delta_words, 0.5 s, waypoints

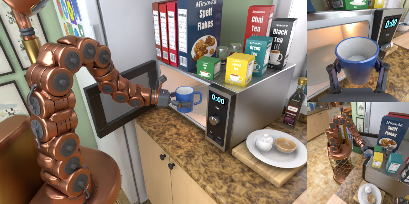R 108 472 779, 98 19 2, 2 0 -100, 76. Camera 657, -5 52 86, 100 9 0

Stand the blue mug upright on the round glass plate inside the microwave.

R right 4 down 2 away 5 ccw 1 close 10
